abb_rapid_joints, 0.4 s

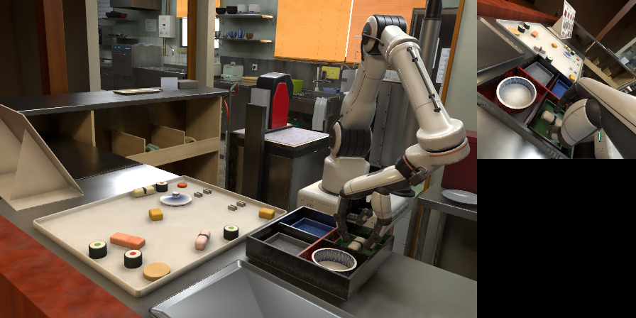R joints -44 17 109 -57 97 112, 447 216 976, 0 0 -100, 7 -100 0, 18, tips 21 38 177, 22 95 178, 9 61 104, -14 58 93, -31 57 82. Torso joints 531. Base. Camera 1295 524 1407, -75 -60 -28, -64 77 5
MoveAbsJ [-44.3,17.3,108.9,-57.3,97.0,111.8], vmax, fine, tool0;
g_MoveTo 18.1;
Set_thumb [20.9,38.4,176.7];
Set_index [21.9,95.0,178.0];
Set_middle [9.2,60.6,103.8];
Set_ring [-14.2,58.0,92.9];
Set_little [-31.0,56.6,82.3];
Set_torso [531.3];
Set_base [0.0,0.0,0.0];

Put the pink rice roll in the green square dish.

MoveAbsJ [-43.0,12.4,108.6,-60.8,99.9,103.9], vmax, fine, tool0;
g_MoveTo 37.0;
Set_thumb [20.9,23.8,176.7];
Set_index [20.8,109.0,178.0];
Set_middle [9.2,60.9,104.5];
Set_ring [-14.3,57.8,93.3];
Set_little [-30.2,55.6,83.8];
